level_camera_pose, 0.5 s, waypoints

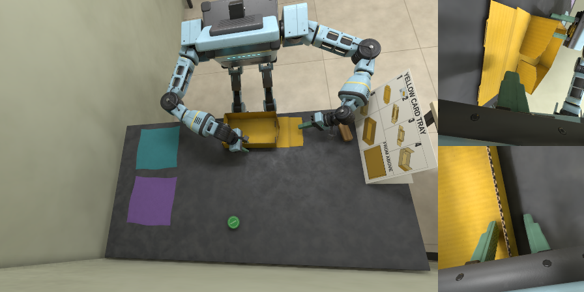R -115 1216 465, 43 90 -3, -7 0 -100, 38. L 167 1187 539, -86 50 5, -50 -86 4, 0. Base. Camera 2036, -20 91 36, 98 21 0
R471804366543590497493500400038 L542797385414550505450414504000 B500500500

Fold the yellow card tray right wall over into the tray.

R471804366543590497493500400024
